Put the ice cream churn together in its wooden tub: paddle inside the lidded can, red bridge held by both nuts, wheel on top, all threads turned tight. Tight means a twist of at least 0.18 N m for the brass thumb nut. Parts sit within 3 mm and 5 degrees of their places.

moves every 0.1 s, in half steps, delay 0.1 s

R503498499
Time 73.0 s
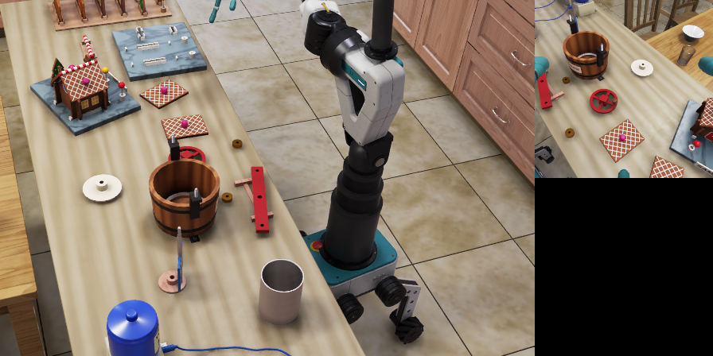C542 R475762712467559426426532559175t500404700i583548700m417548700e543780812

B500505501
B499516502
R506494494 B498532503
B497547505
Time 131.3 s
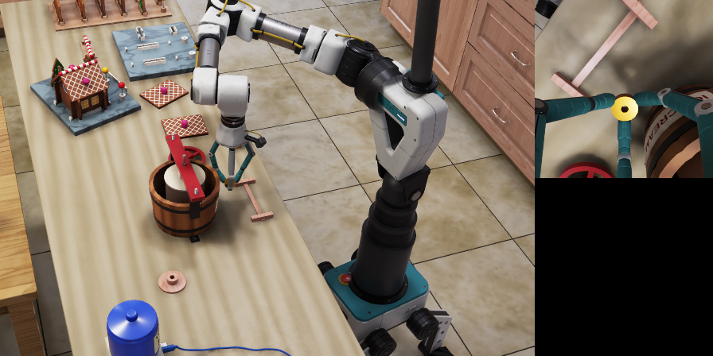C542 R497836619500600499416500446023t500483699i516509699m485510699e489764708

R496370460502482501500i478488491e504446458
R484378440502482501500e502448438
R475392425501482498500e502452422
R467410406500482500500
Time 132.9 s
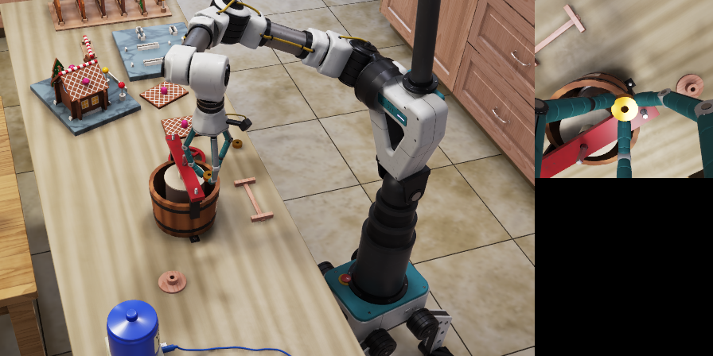C542 R485801584500600500432500427023t500483699i515510699m484510699e491748670

R485500486500468500500
R483502485500462500500
R481500484502460501500
R482504483501466503500
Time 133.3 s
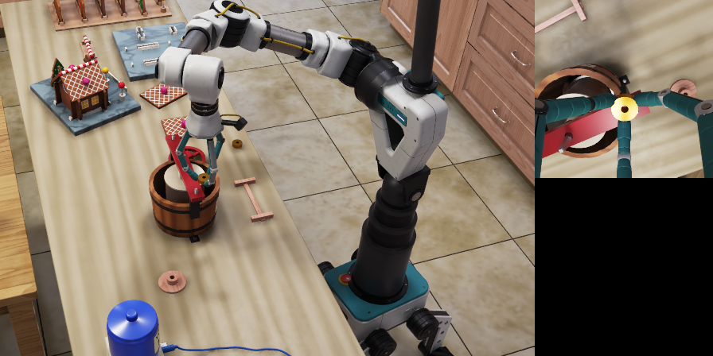C542 R482801581500600500445500416023t500483699i515510699m484510699e491749668

R481506484499474502500e501504487
R488510488
R494514494500494500500t500514496i478488491m522488491
R500516496
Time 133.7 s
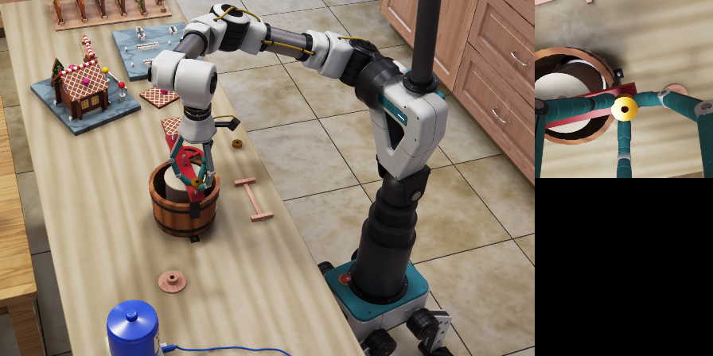C542 R478802579500600500461500408023t500483699i515510699m484510699e491749665

R502514497
R503512499
R504512500
hold
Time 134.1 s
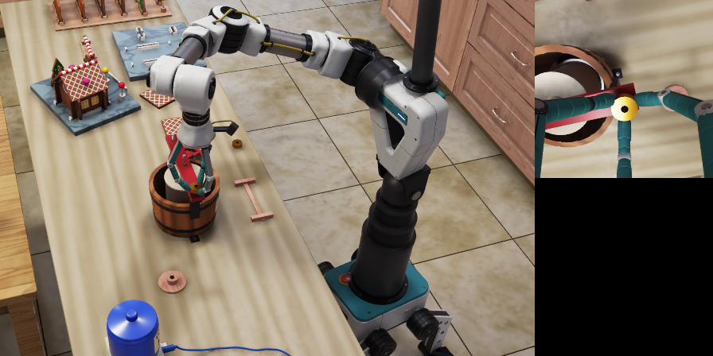C542 R477805578500600500461500408023t500483699i515510699m485510699e491751665

hold
hold
R503502499500520500500
R503500499500544500500
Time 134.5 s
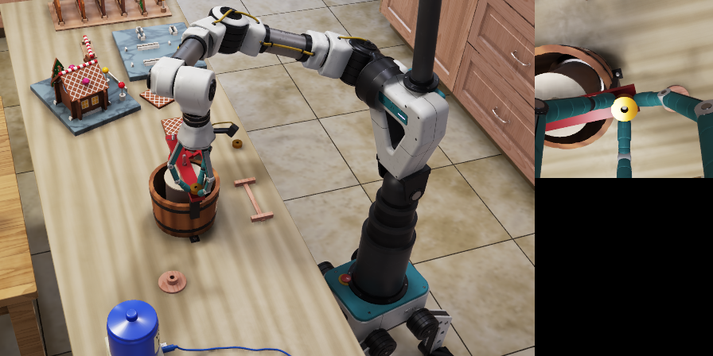C542 R477806578500600500461500408023t500483699i515510699m485510699e491751665

R503500499500580500500
R503500499500606500500
R503502499500622500500
R503502499500628500500e505486503
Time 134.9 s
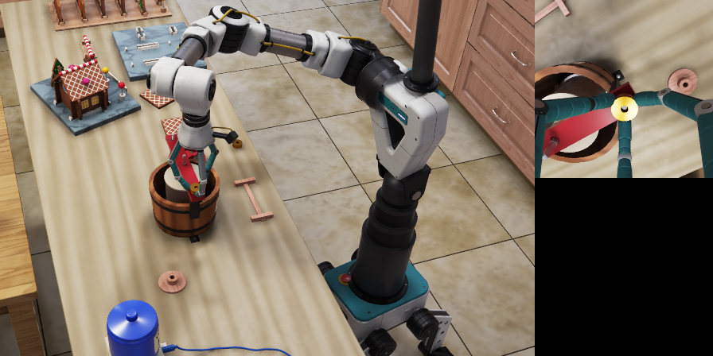C542 R477806578500600500428500430023t500483699i516509699m485510699e491751665

R503500499500630500500i477490491
R503500499500630500500
R503502499500630500500
R502502501500630500500
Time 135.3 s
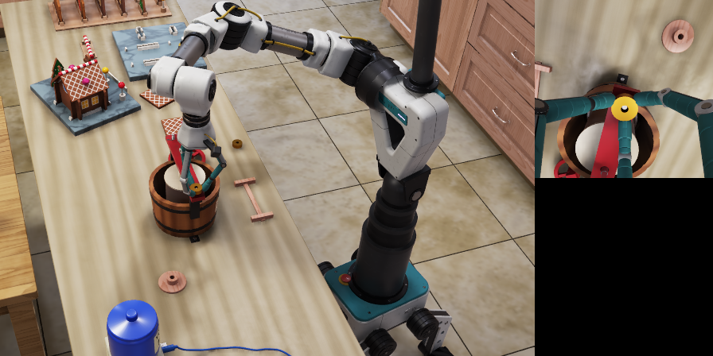C542 R478806578500600500400500501023t500483699i516509699m485510699e492748665

R502502501500630500500
R502502501500630500500e506484501
R502500501500630500500
R502500501502630501500
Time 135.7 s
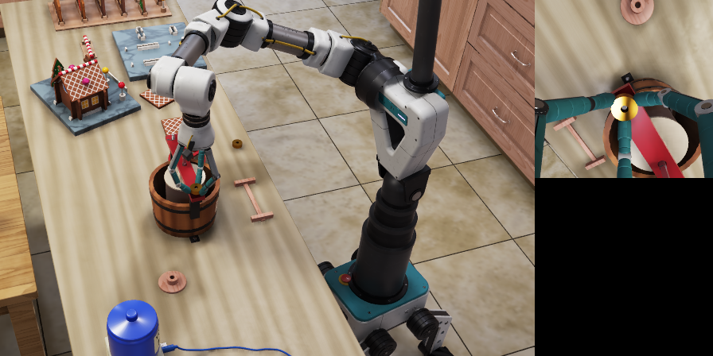C542 R477807578500600499430500571023t500483699i516509699m485510699e493746666

R503502502501630498500
R503502502501630498500
R503502502500630500500e505488503
R503502502502630501500
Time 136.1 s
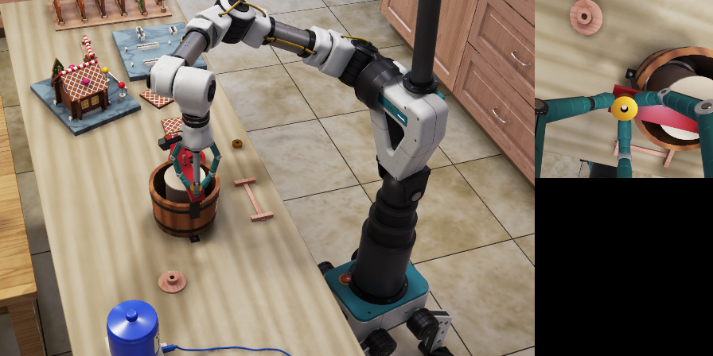C542 R477807578500600500501500600023t500483699i515509699m485509699e494743666

R503500502502630501500
R503502502500630500500e508482498
R503502502500630500500
R503502502500630500500
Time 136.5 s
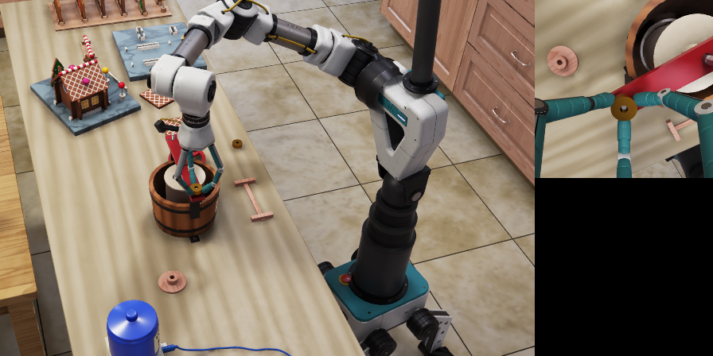C542 R477807578500600500571500570023t500483699i515509699m485509699e495740666

R504502500501630498500
R504502500501630498500
R504502500500630500500e512480495
R504502500500630500500
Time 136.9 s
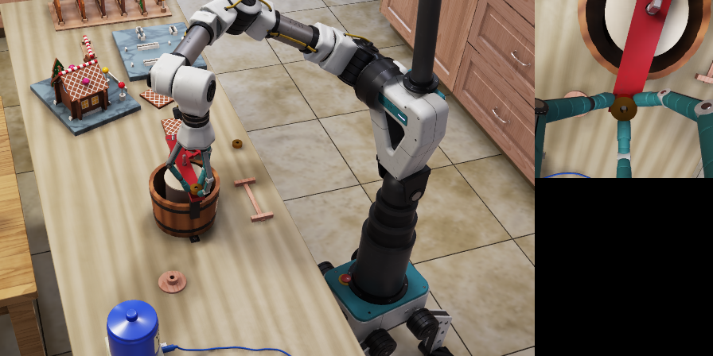C542 R477807578500600500600500499023t500483699i515509699m485509699e497736666

R504502500500630500500
R504502500501630498500
R504502500501630498500e516478493
R504502500500628500500t500511496i483492494m516491494
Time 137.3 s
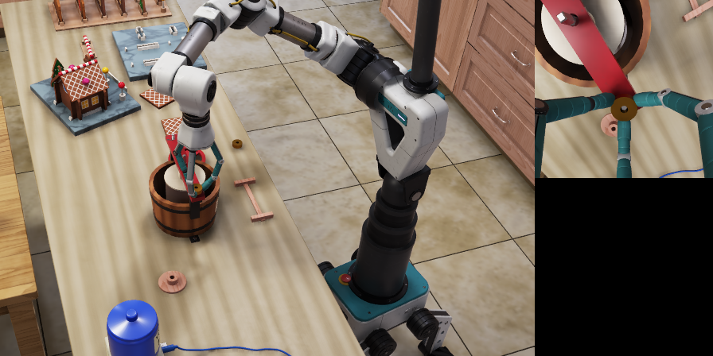C542 R477807578500600499570500429023t500483699i515509699m484509699e500732666

R504502500500608500500t500504499i494497498m506497498
R503502499500578500500t500499500i501500500m499500500
R503502499501526498500t500498500i501500500
R503500499500476500500t500498500i501501500m499500500
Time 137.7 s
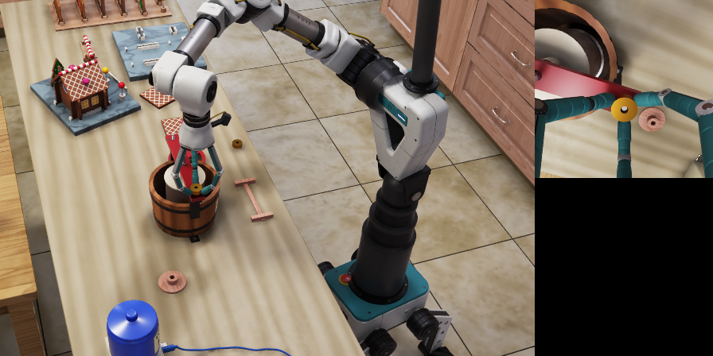C542 R477807578500600499511499401025t500482699i516510699m483510699e503728665

R503500499500426500500t500498500i501501500m498501500
R503496499500392500500t500496500i503502500m497502500
R503496499500372500500t500497500m498502500
R503496499500366500500t500498500e483526502
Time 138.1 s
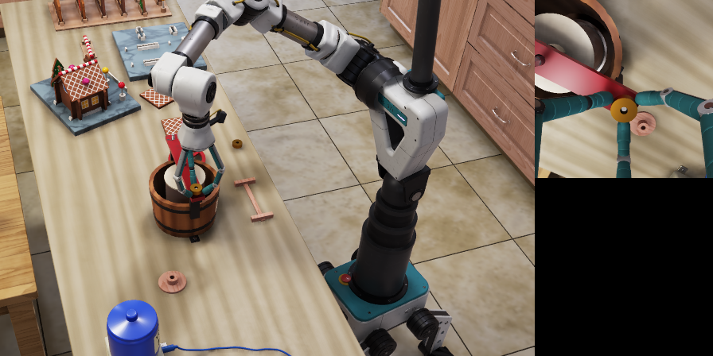C542 R477807578500600500542500409030t500479699i518511699m481511699e501730665

R504498500500364500500t500499500i501500500
R504498500500364500500i501500500m499500500
R505498499500364500500
R503498499499364502500i501500500
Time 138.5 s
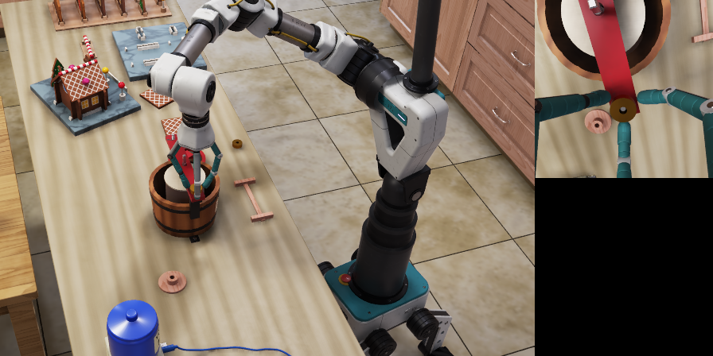C542 R478807579501600500595499470035t500476699i520512699m480512699e498735666

R503496499499364502500t500499500e488522497
R503496499499364502500
R503496499500364500500
R503498499500364500500
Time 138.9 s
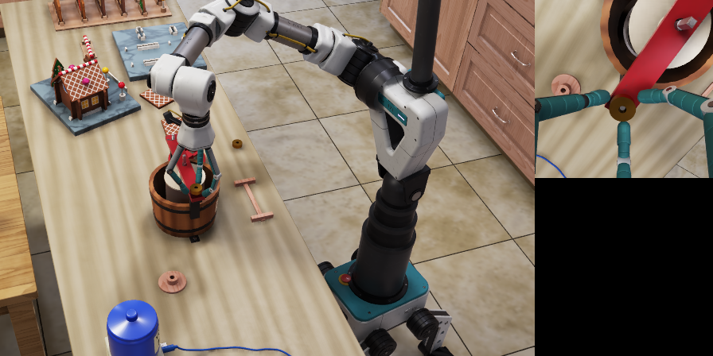C542 R477807579500600500587500550036t500476699i521512699m479512699e496739666

R503498499500364500500
R503498499500364500500e492518498
R503498499500364500500
R503496499500364500500
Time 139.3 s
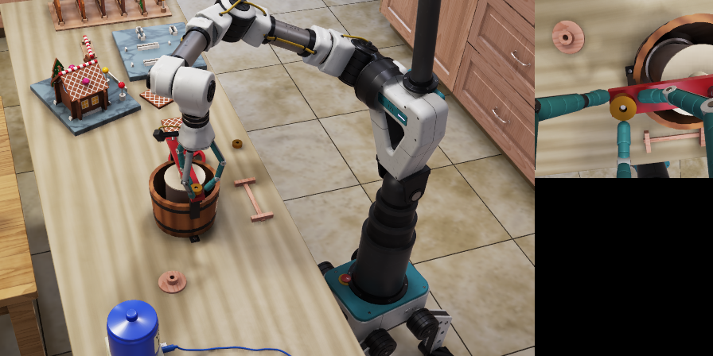C542 R477807578500600500521500598036t500475699i521512699m479512699e494743666

R504498500500364500500
R503498499499364502500
R503498499500364500500
R503498499500364500500e495514497
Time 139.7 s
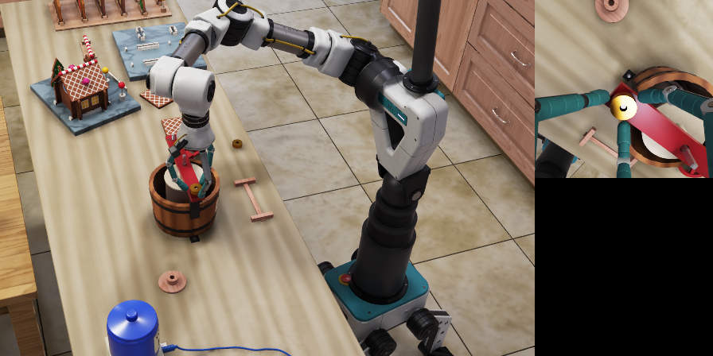C542 R477807579500600500442500581036t500475699i521512699m479512699e493746665

R503496499500364500500
R505496499500364500500
R505496499500364500500
R503498499500366500500
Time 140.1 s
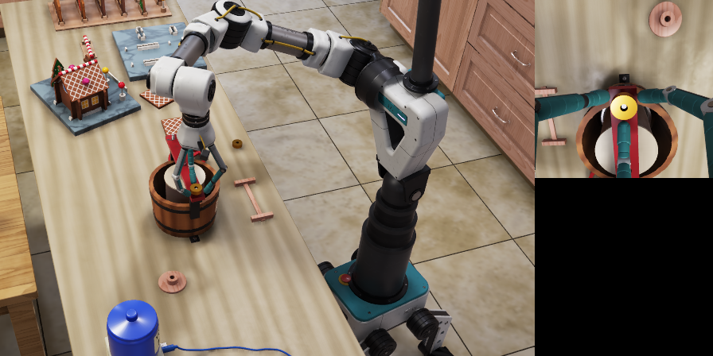C542 R477806578500600500401500512036t500475699i521512699m479512699e492748665

R503498499500366500500
R503498499500368500500t500501500i498499500m502499500e496510500
R503498499500388500500t500507500i494496500m507496500
R503496499500414500500t500500501i499499500m501499500
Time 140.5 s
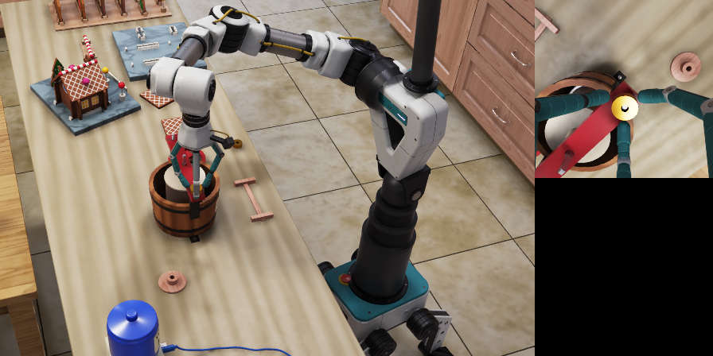C542 R477807579500600500424500435036t500476699i521512699m479512699e491751665

R504496500500450500500t500505499i493496498m507496498
Rt500508497i487493495m512493495
Rt500517495i480488493m520488493
Ri480488492m520489492
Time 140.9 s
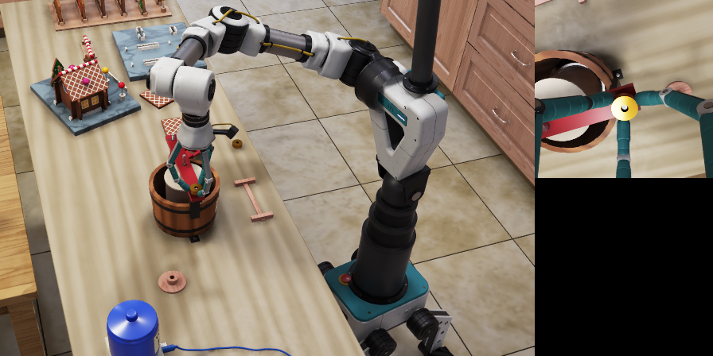C542 R477806578500600500455500411025t500482698i516510699m484509699e491751665

hold
Rm520489492
hold
R503498499500512500500
R503498499500532500500
R503498499500564500500
R503496499500598500500
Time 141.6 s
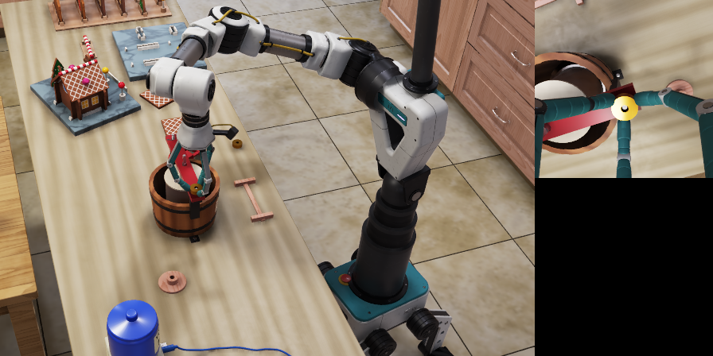C542 R477807578500600500448500414023t500483698i516509698m485509698e491751665

R503496499502622501500
R503498499502632501500i479490493m519489493
R504498500500636500500e504488500
R504498500499636502500
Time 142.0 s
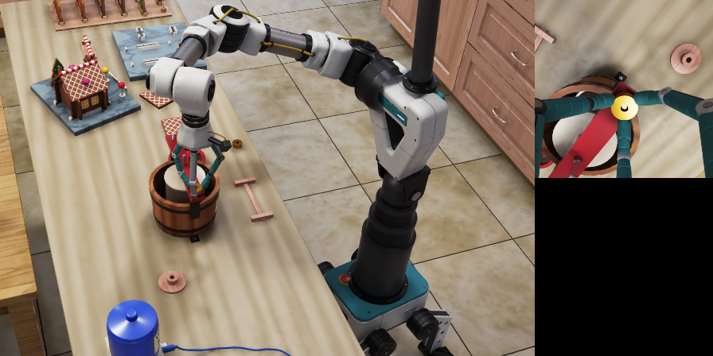C542 R477807578500600501407500464023t500483698i516509698m485509698e491750665

R503498499499636502500
R503498499500636500500
R503498499500636500500e506484501
R502498501500636500500
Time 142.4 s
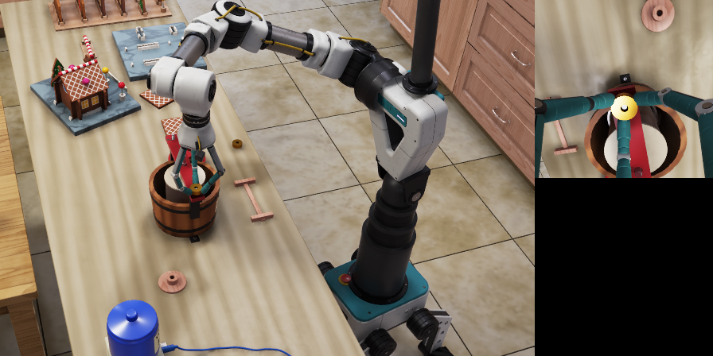C542 R477807578500600500411500545023t500483698i516509699m485509699e492747665

R503498499502636501500
R503498499500636500500
R502498501500636500500
R503498502500636500500e507484504
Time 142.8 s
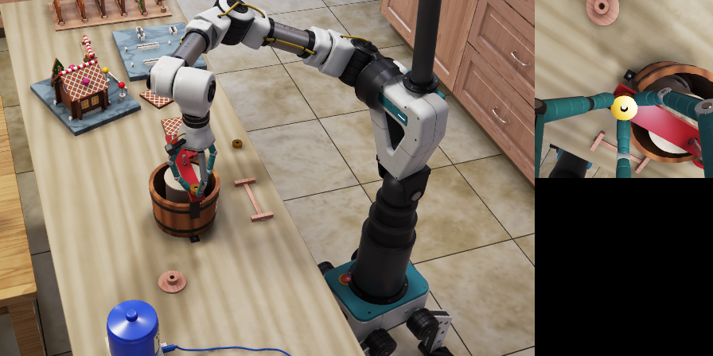C542 R477807578500600500473500596023t500482698i516509699m485508699e493744665

R503498502500636500500
R504498500500636500500
R504498500502636501500
R504498500500636500500e509482496
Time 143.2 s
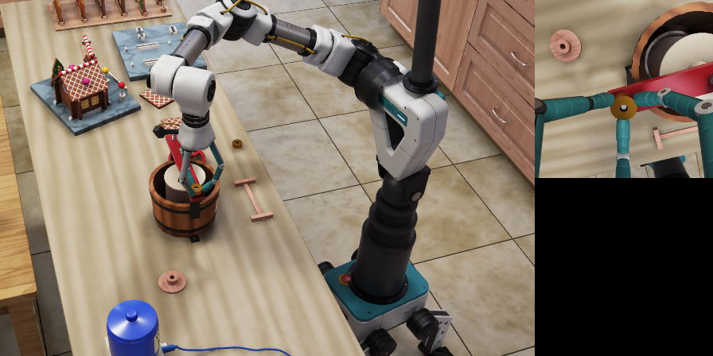C542 R477807578500600500553500585023t500482698i515509699m484508699e495741666

R504498500500636500500
R503498502500636500500
R503498502500636500500
R504498500500636500500e511480493
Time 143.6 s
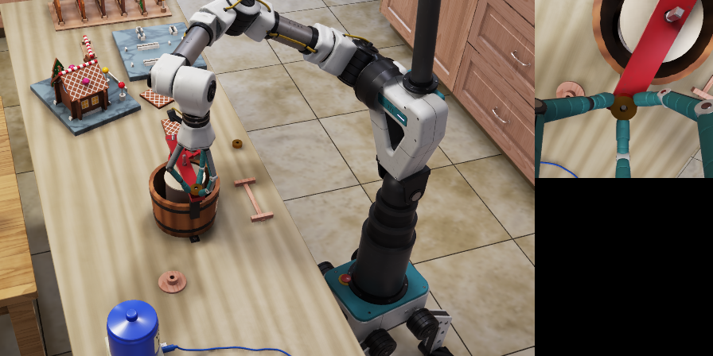C542 R477807578500600499598500518023t500482698i515509699m484508699e497737666

R504498500500636500500
R504498500500636500500m521491492
R504498500501636498500e514480492
R503498499501636498500
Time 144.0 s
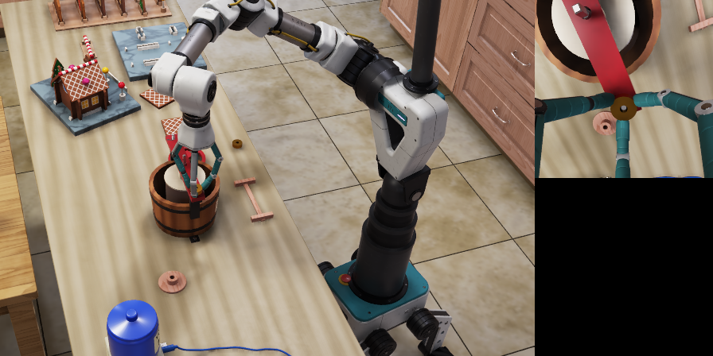C542 R477807578500600499579500439023t500482698i515510699m484508699e499733666

R503498499500624500500t500507498i490495497m511495497
R504498500500600500500t500499500i500499500m500499500
Rt500499500i500501500m499500500
R503500499500502500500t500498500i501501500m499500500
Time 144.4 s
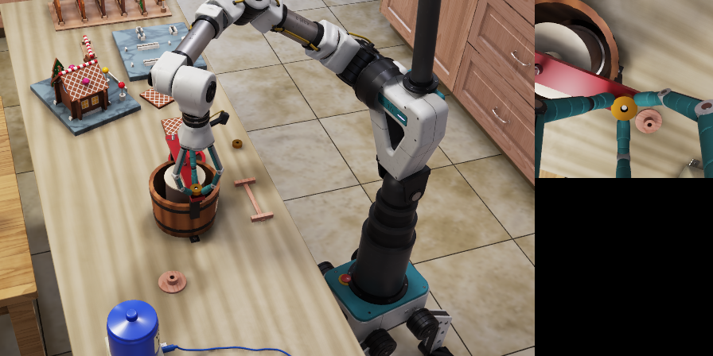C542 R477807578500600500516500401024t500482698i516510699m483509699e502729665

R503498499500448500500t500498500i501501500m499500500
R503498499500404500500t500497500i502501500m498500500
R503498499500380500500t500498500e485524503
R503498499500368500500
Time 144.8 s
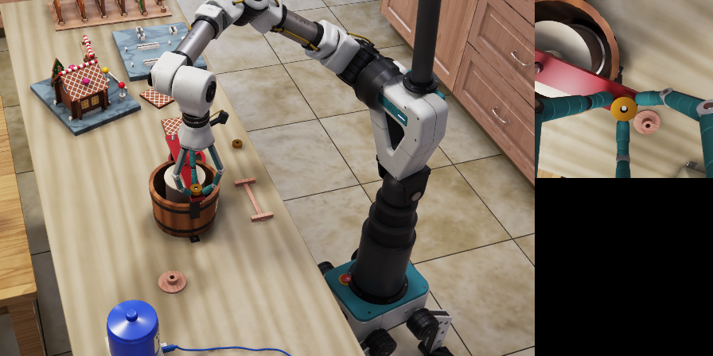C542 R477807578500600500533500406029t500479698i517511699m481510700e501730665

R503498499499366502500i501501500m499501500
R504498500499364502500t500499501i502501500m499502500
R503498499500364500500t500498501
R503498499500364500500i502500500e488522497
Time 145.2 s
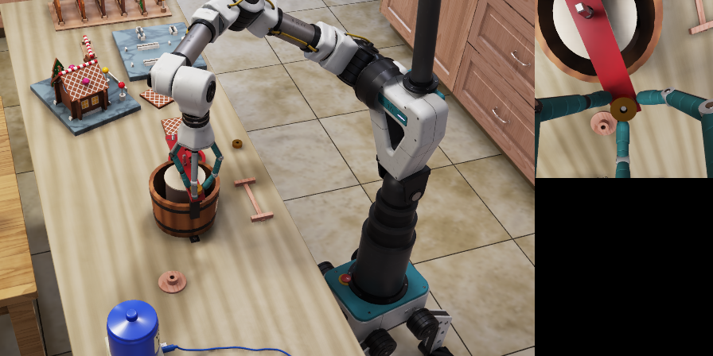C542 R477807578500600499591500460033t500478699i519512699m479511700e498735666

R504498498502364501500t500499500
R503498499499364502500t500499500
R504496500499364502500
R503498499500364500500
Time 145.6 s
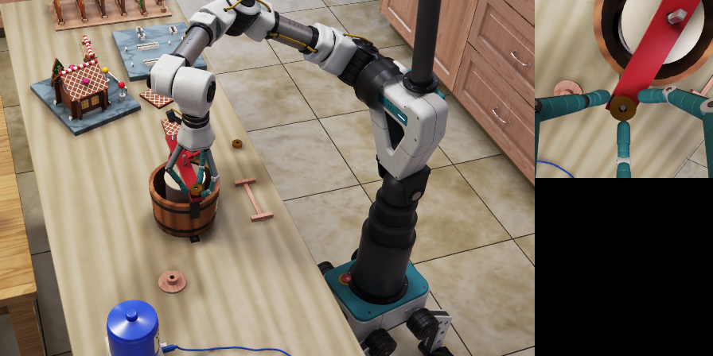C542 R478807578500600500591500541036t500476699i521512699m479512700e496738666

R503498499500364500500
R503498499500364500500
R503498499500364500500e493516496
R503496499500364500500
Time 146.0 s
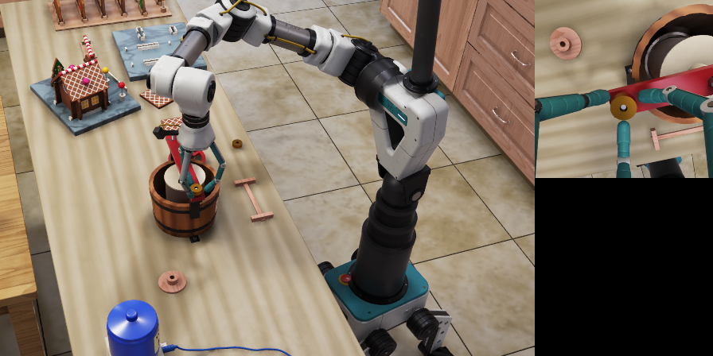C542 R477807578500600500531500595036t500476699i521512699m479512700e494743666

R504496498500364500500
R503498499500364500500
R503498502500364500500
R503498499499364502500
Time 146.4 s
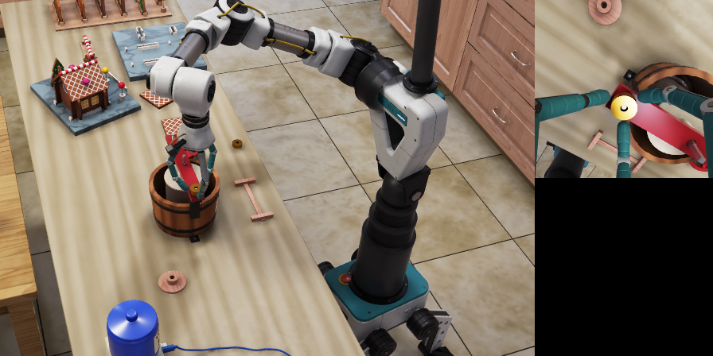C542 R477807578500600500451500587036t500476699i521512699m479512700e493745665

R505498499500364500500e495514497
R503498499500364500500
R503498499500364500500
R503498499500364500500
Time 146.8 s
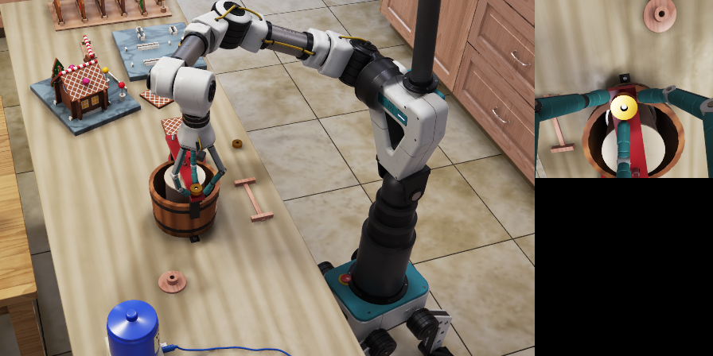C542 R477807578500600500402500522036t500476699i521512699m479512700e492748665

R503498499500364500500
R504498500500364500500
R504498500500378500500t500505500i496498500m505498500e496510500
R503498499500400500500t500510500
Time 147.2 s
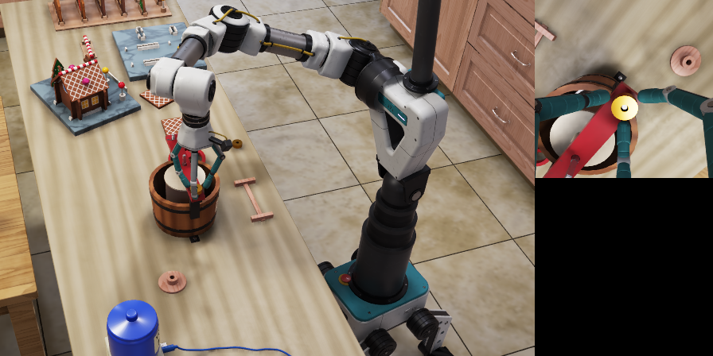C542 R477807578500600500418500443036t500476699i521512699m479512700e491751665

R503496499500434500500t500505500i496498500m504497500
R504496498500464500500t500505500i500499500m504497500
Rt500504498i496497498m506497498
Rt500511496i488493496m514494495
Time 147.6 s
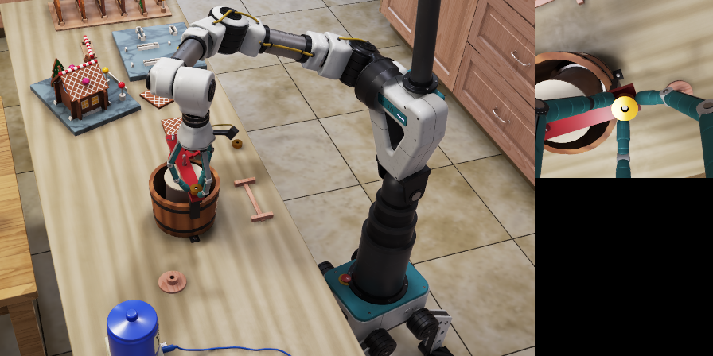C542 R477807579500600500454500411027t500482700i518511700m482509700e491752665

Rt500516494i480489492m521490491
Rt500517494i480488492m522489491
R504496498500512500500t500514495i484491494m518491493
R504496498500534500500t500511497i487493496m515493495
R504496498500566500500i486492495m516492494
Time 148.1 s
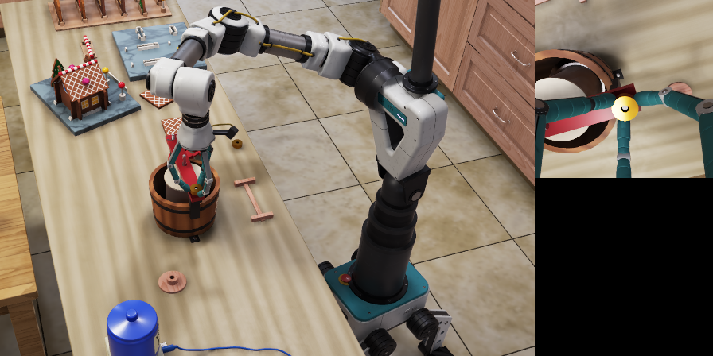C542 R477807579500600500454500411023t500483699i517509699m484509699e491752665

R504496498502598501500t500513496i483491494m518490493
R504498498502622501500t500516495i481491493m519489492
R504498498500634500500t500511497i486494496m514492495e505486503
R503496499499636502500t500512496i485493495m515491494
